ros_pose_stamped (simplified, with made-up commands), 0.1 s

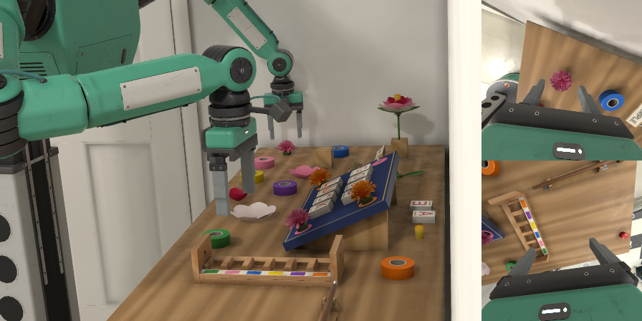R 515 -286 197, -1 -1 -100, 0 -100 1, 110. L 288 717 62, 0 1 -100, 97 25 0, 68. Base. Camera 972 -1443 578, -35 90 -25, 94 34 -8
right_pose: {position: {x: 0.5151, y: -0.2862, z: 0.1971}, orientation: {x: 1.000, y: 0.000, z: -0.003, w: 0.005}}
right_gripper: {position: 0.1100}
left_pose: {position: {x: 0.2878, y: 0.7166, z: 0.0618}, orientation: {x: -0.612, y: -0.791, z: -0.003, w: 0.000}}
left_gripper: {position: 0.0680}
base: {forward: 0.0000, left: 0.0000, turn_left: 0.000}

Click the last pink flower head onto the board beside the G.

right_pose: {position: {x: 0.5152, y: -0.2862, z: 0.1971}, orientation: {x: 1.000, y: 0.000, z: -0.003, w: 0.004}}
left_pose: {position: {x: 0.2871, y: 0.7158, z: 0.0546}, orientation: {x: -0.613, y: -0.790, z: -0.003, w: 0.000}}
base: {forward: 0.0001, left: 0.0000, turn_left: 0.000}
